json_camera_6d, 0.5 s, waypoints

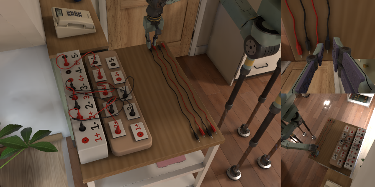R 53 -253 1379, -5 61 79, -96 19 -20, 18. Base. Camera 920, 4 -66 -75
{"arm": {"position": [0.053, -0.253, 1.379], "rotation": [0.271, 0.772, -0.575, -0.961, 0.187, -0.202], "gripper": 0.018}, "base": [0.000, 0.000, 0.000]}

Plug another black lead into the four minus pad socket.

{"arm": {"position": [0.053, -0.224, 1.407], "rotation": [0.254, 0.774, -0.580, -0.966, 0.171, -0.195], "gripper": 0.018}, "base": [0.000, 0.000, 0.000]}
